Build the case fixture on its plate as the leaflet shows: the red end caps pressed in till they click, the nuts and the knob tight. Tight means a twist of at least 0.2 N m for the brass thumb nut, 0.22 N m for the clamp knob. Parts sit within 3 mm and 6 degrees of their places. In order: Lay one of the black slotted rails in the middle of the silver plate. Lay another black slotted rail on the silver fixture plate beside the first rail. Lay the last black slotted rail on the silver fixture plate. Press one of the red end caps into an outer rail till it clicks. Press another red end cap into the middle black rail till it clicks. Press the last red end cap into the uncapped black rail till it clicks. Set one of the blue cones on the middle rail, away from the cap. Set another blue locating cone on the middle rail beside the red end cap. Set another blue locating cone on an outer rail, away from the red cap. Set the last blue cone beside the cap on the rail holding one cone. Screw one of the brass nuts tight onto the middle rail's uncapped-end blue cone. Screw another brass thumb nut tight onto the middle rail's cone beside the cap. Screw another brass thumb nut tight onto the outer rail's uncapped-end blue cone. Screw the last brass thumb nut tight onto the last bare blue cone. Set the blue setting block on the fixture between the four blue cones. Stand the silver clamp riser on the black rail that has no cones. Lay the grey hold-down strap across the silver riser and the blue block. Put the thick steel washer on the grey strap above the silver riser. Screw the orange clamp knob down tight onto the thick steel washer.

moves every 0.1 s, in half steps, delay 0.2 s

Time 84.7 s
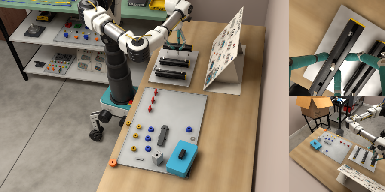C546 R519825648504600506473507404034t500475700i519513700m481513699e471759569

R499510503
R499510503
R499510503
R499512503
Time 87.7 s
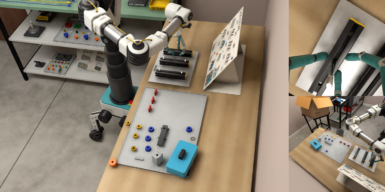C546 R519835648504600506473507404038t500472700i520514700m480514699e470764569

Rt500497499i506502500m495501501
hold
hold
Ri500499500
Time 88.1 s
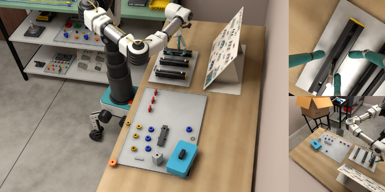C546 R519835648504600506473507404054t500466700i529517700m471517700e470764569

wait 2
R499488503
R499472503
R499452503
R499436503
R501424502
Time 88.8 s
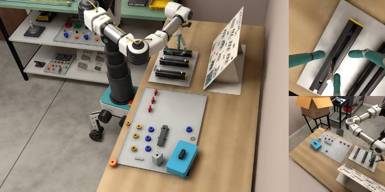C546 R519833648504600506473507404054t500466700i529517700m472516700e470764569

R499418503
R499418503
R499418503
R499428503
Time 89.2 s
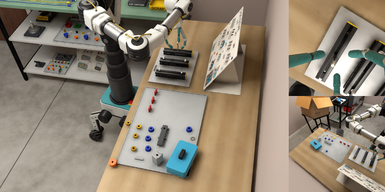C546 R519820648505600506472507404054t500466700i529517700m472516700e471758569

R499440504
R499462503
hold
R499492503
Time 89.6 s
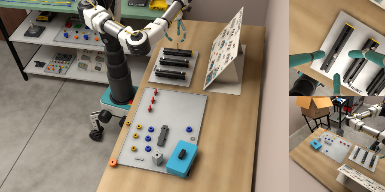C546 R519808648505600506473507404054t500466700i529517700m472516700e472751569

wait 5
R499500503
hold
hold
hold
B500499500
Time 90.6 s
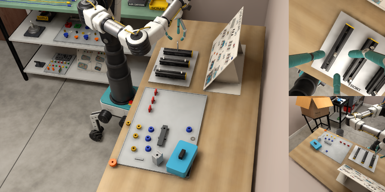C546 R519807648504600506473507404054t500466700i529517700m472516700e472750569

B500492500
B500479500
R497498497500500500500 B500464500
B500451500
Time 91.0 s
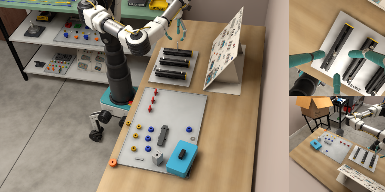C546 R519807647504600505473506404054t500466700i529517700m472516700e472750568

B500443500
B500440500
B500440500
B500443500
